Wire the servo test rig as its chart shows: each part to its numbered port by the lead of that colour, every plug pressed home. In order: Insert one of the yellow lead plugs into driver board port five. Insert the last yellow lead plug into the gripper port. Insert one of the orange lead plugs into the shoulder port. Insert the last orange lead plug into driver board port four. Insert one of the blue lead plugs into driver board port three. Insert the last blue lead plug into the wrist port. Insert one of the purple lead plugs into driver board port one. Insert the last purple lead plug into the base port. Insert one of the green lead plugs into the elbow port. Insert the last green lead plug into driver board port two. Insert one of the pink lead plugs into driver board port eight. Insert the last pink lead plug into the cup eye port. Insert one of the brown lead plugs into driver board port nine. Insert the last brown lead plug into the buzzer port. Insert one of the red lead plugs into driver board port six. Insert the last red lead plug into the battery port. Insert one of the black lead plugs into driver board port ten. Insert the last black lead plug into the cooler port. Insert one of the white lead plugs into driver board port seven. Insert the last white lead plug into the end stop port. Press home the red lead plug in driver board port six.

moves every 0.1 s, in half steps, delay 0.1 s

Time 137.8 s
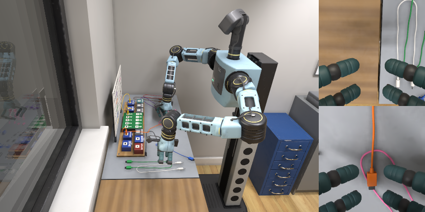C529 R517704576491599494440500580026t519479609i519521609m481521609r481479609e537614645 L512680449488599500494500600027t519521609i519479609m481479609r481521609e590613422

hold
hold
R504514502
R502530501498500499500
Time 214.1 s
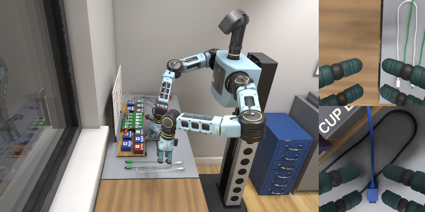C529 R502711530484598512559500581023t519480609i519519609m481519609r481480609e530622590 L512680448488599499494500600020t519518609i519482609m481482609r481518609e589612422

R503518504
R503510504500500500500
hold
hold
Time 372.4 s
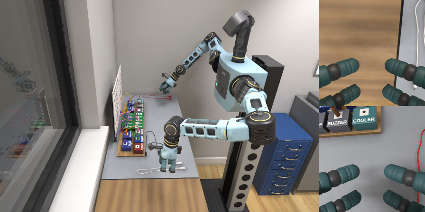C529 R513690649442579481491518598026t519479609i519521609m481521609r481479609e599593662 L515680436488599499494500600027t519522609i519479609m481478609r481521609e590606410

R538544576516508426500
R531548564521510430500
R524550552524510436500
R518550540522508451500
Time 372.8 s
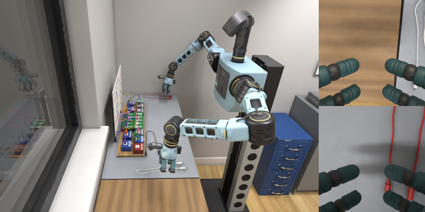C529 R520698662480598489502511599026t519479609i519521609m481521609r481479609e588591661 L514680436488599499494500600027t519522609i519479609m481478609r481521609e590606410

R515546529518508467500
R511532519512506484500
hold
hold
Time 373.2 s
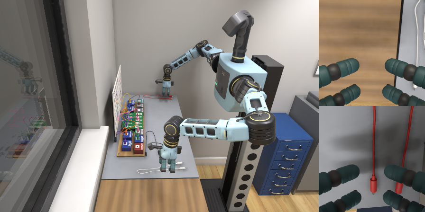C529 R522706667500600499507501600026t519479609i519521609m481521609r481479609e586607663 L515680436488599499494500600027t519522609i519479609m481478609r481521609e590606410

hold
hold
R500524500t500501500i500499500m500499500r500501500
R497546501t500503498i500495498m500495498r500505498
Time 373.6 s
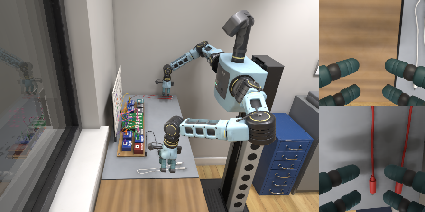C529 R522706667500600500507500600026t519479609i519521609m481521609r481479609e586608663 L515680436488599499494500600027t519522609i519479609m481478609r481521609e590606410

R497552501t500503500i500497500m500497500r500503500
R500542500t500504498i500494497m500494497r500506497
R501530498503500499500t500500501i500500501m500500501r500500501
R503522499
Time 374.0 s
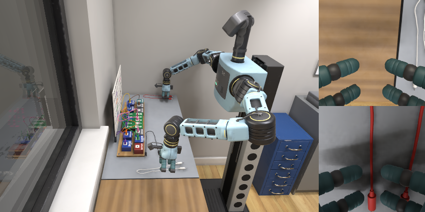C529 R522714667500600500507500600018t519483608i519517608m481517608r481484608e588621662 L515680436488599499494500600027t519522609i519479609m481478609r481521609e590606410

R501512498t500499501
Rm500501501
hold
Rr500498501
hold
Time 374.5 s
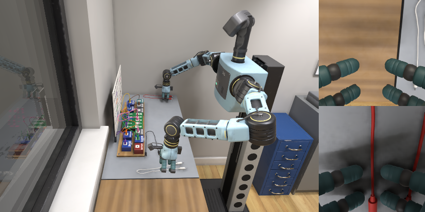C529 R522716667500600501507499600018t519483608i519517608m481518608r481483608e588624661 L515680436488599499494500600027t519522609i519479609m481478609r481521609e590606410

Rt500504501i500496501m500496501r500503501
Rr500504501
Rt500504501i500496501m500496501
R504506502t500504501i500496501m500496501r500504501
Rt500504501i500496501m500496501r500504501
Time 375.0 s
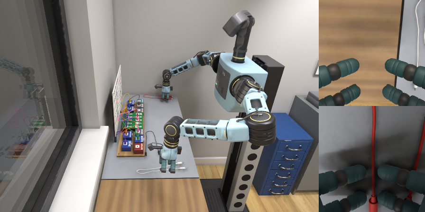C529 R521716667500600501507499600011t519487608i519514608m481514608r481487608e588624661 L515680436488599499494500600027t519522609i519479609m481478609r481521609e590606410

Rt500504501i500496501m500496501r500504501
Rt500504501i500496501m500496501r500504501
Rt500504501i500496501m500496501r500504501
Rt500504501i500496501m500501501r500499501
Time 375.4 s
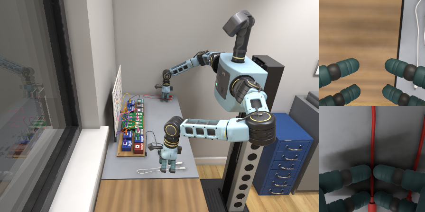C529 R521716667500600501507499600000t519492608i519509608m481509609r481491608e588624661 L515680436488599499494500600027t519522609i519479609m481478609r481521609e590606410

Rt500505500i500495500
R504506502t500505500i500495500
Rt500505500
hold
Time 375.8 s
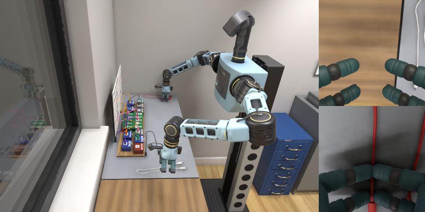C529 R521716667500600501507499600000t519495610i519507610m481510609r481490609e588624661 L515680436488599499494500600027t519522609i519479609m481478609r481521609e590606410

Rt500501498i500498498m500499499r500501499
R504508502498500499500t500506494i500490492m500491494r500509494
R504506502t500511490i500484485m500484487r500515487
Rt500514488i500480481m500482483r500518483
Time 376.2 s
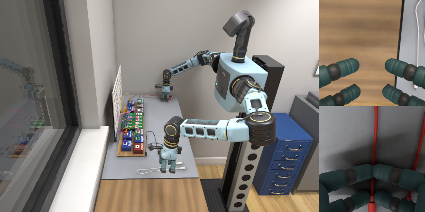C529 R521716667500600501507499600000t519496609i519507609m481509609r481491608e588624661 L515680436488599499494500600027t519522609i519479609m481478609r481521609e590606410

Rt500512490i500482484m500485487r500515487
Rm500487489r500513489
Rm500487488r500514488
Rt500512489i500481483m500486487
Rt500513489r500515487
R503500499t500513488i500481482m500485486r500515486
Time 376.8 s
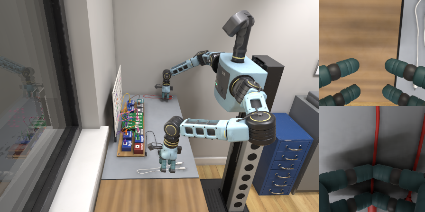C529 R521716667500600500507500600000t519496609i519507609m481506607r481494607e588624661 L515680436488599499494500600027t519522609i519479609m481478609r481521609e590606410

R502484496
R499464488498500504500
R494446475494498513500t500512490i500482484m500486488r500514488
R491440460485494522500t500510492i500484487m500489491r500511491
R487442445479492530500t500512490i500483485m500487489r500513489
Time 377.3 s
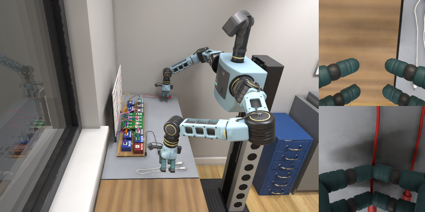C529 R521711665497600499507501600000t519496609i519507609m481506607r481494607e588616663 L515680436488599499494500600027t519522609i519479609m481478609r481521609e590606410

R483444438475494539500t500513489i500481483m500486487r500515487
R479440430472494549500t500513488i500480482m500485486r500515486
R476436422469494558500
R473438414472492562500i500480481m500485485
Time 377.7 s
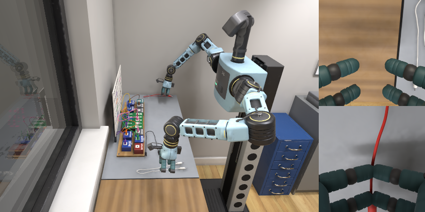C529 R517701654476596485500515599000t519496609i519507609m481506607r481494607e584594661 L514680436488599499494500600027t519522609i519479609m481478609r481521609e590606410

R471444408477494562500
R468450405481496557500
R466454401485498553500
R463454393493500552500
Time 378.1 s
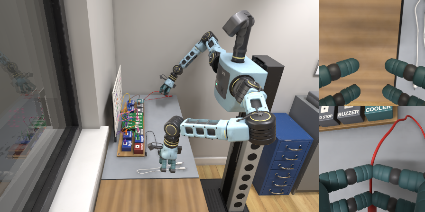C529 R511690638445578471488527595000t519496609i519507609m481506607r481494607e595593662 L515680436488599499494500600027t519522609i519479609m481478609r481521609e590606410

R458454384497504552500
R456456376502508550500
R453458373504512546500
R453462373508514544500
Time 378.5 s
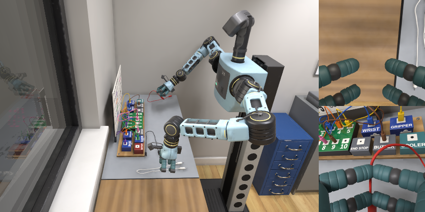C529 R504682618423556470481525595000t519496609i519507609m481506607r481494607e596601663 L515680436488599499494500600027t519522609i519479609m481478609r481521609e590606410

R452466374510516543500
R451470372510518543500e397618465
R449476366509518545500e388634441
R445482362509516545500r500515485e387638416
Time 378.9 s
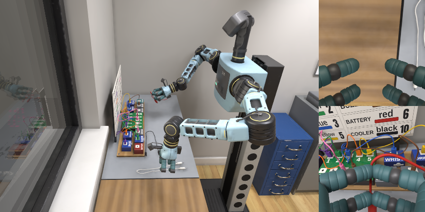C529 R494676596409536481485515598000t519496609i519507609m481506607r481494607e582618661 L515680436488599499494500600027t519522609i519479609m481478609r481521609e590606410

R443490361509516545500e396634394
R442498363508512544500e407622375
R441510365508510544500e421604361
R443532375507506541500
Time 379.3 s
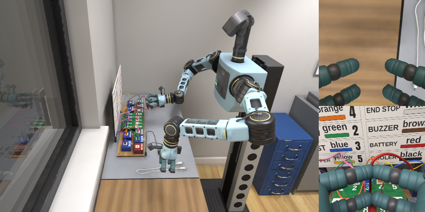C529 R483673572401511491491506599000t519496609i519507609m481506607r481494607e563641644 L514680436488599499494500600027t519522609i519479609m481478609r481521609e590606410

R447548390506504534500
R461562421505502522500
R474562454502500510500
R487544480
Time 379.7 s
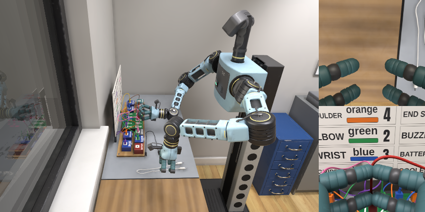C529 R473680552401489495495500600000t519496609i519506609m481506607r481494607e554655620 L515680436488599499494500600027t519522609i519479609m481478609r481521609e590606410

hold
hold
Rt500511490i500484485m500488489r500512489
Rt500508493i500487490m500491493r500508493
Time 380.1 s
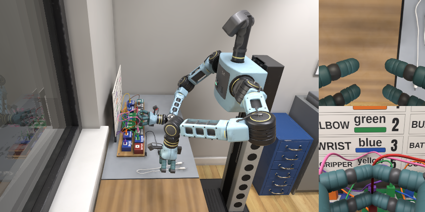C529 R471685549401488494494500600000t519496609i519506609m481506607r481494607e554657615 L515680436488599499494500600027t519522609i519479609m481478609r481521609e590606410

Rt500507495i500490492m500494495r500506495
hold
hold
R503500504
